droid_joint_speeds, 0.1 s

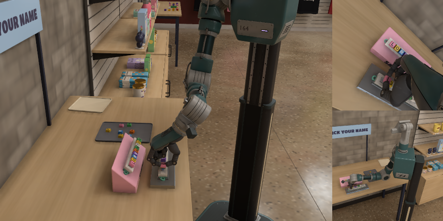R joints 19 0 -29 82 -26 -95 82, 534 -80 50, -3 2 -100, 54 -84 -3, 5, tips 18 32 107, 18 60 109, 6 45 63, -10 43 56, -22 42 51. Torso joints 860. Base. Camera 1329 456 678, -76 -51 -41, -56 83 2

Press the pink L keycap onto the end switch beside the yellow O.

[0.00, 0.00, 0.00, 0.00, 0.00, 0.00, 0.00, 1.00, 0.000, 0.000, 0.000, 0.000, 0.000, 0.000, 0.000, 0.000, 0.000, 0.000, 0.000, 0.000, 0.000, 0.000, 0.000, 0.000, 0.000, 0.000, 0.00]
